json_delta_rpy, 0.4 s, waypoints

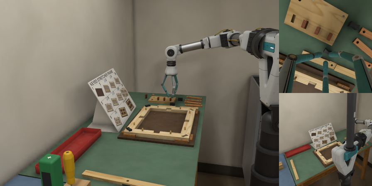R 429 -597 72, -1 1 -100, -97 24 1, 22, tips 0 -17 200, 15 9 199, -15 9 200. Base. Camera 446 1044 556, 11 -96 -27, -99 -11 -2

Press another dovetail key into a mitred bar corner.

{"arm": {"position": {"x": -1.5, "y": -3.2, "z": -15.8}, "rotation": {"roll": -0.3, "pitch": 0.0, "yaw": 0.2}, "thumb": {"thumb_x": 0.0, "thumb_y": -0.1, "thumb_z": 0.0}, "index": {"index_x": -0.1, "index_y": 0.0, "index_z": 0.0}, "middle": {"middle_x": -0.1, "middle_y": 0.0, "middle_z": 0.1}}, "base": {"forward": 0.0, "left": -0.1, "turn_left": 0.0}}
